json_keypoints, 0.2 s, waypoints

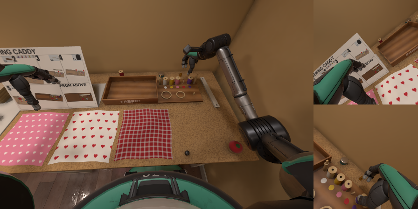R 617 -191 928, 5 5 -100, 98 18 6, 44, tips 15 17 125, 23 76 125, 6 76 125, -10 40 66, -22 39 60. L 380 371 1020, 0 1 -100, -100 0 0, 96, tips 15 12 123, 21 -106 124, 4 -106 125, -13 -107 122, -28 -104 102. Base. Camera 125 -3 1298, 57 -2 -82, -4 -100 0
{"right": {"points": [610.8, -196.4, 1048.0, 585.3, -196.6, 926.5, 647.9, -185.0, 930.1], "thumb": [14.8, 16.9, 124.5], "index": [23.4, 75.9, 125.1], "middle": [5.9, 75.7, 125.3], "ring": [-9.8, 40.3, 65.7], "little": [-21.7, 38.8, 59.6]}, "left": {"points": [379.7, 370.0, 1139.6, 321.7, 370.8, 1019.6, 437.7, 371.1, 1019.6], "thumb": [15.0, 12.0, 123.1], "index": [21.1, -105.7, 124.2], "middle": [4.0, -106.2, 125.3], "ring": [-12.5, -106.9, 121.6], "little": [-28.1, -104.4, 102.2]}, "base": [0.0, 0.0, 0.000]}

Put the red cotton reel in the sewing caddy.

{"right": {"points": [610.2, -170.1, 1047.8, 583.6, -177.0, 926.7, 645.2, -159.2, 929.1], "thumb": [14.7, 17.1, 124.5], "index": [23.3, 75.9, 125.2], "middle": [5.9, 75.7, 125.2], "ring": [-9.9, 40.4, 65.8], "little": [-21.5, 38.7, 59.6]}, "left": {"points": [379.7, 370.1, 1139.6, 321.8, 370.8, 1019.6, 437.8, 371.1, 1019.6]}, "base": [0.2, 0.0, 0.000]}
